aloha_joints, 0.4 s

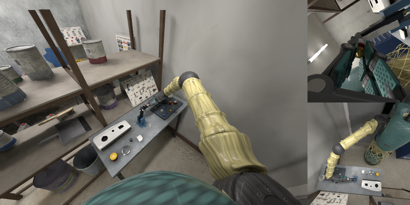R joints 94 20 12 54 46 -111 173, 800 -223 159, -47 89 1, -63 -32 -70, 14. Torso joints 760. Base. Head -19 42. Camera 129 -28 799, 70 -24 -67, -32 -95 0
[1.645, 0.347, 0.207, 0.943, 0.798, -1.934, 3.017, 0.12, 0.760, 0.000, 0.000, 0.000, -0.330, 0.731]

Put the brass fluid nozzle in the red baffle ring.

[1.645, 0.347, 0.203, 0.940, 0.797, -1.934, 3.024, 0.26, 0.760, 0.000, 0.000, 0.000, -0.330, 0.730]
